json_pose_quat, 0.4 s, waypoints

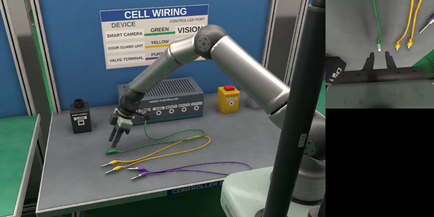R 481 506 859, -5 45 -89, -99 -11 0, 32. Base. Camera -516 529 1558, 85 -19 -49, -23 -97 -1
{"arm": {"position": [0.481, 0.506, 0.859], "rotation": [0.156, -0.724, 0.649, 0.173], "gripper": 0.032}, "base": [0.000, 0.000, 0.000]}

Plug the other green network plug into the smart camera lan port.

{"arm": {"position": [0.481, 0.506, 0.818], "rotation": [0.154, -0.730, 0.643, 0.175]}}
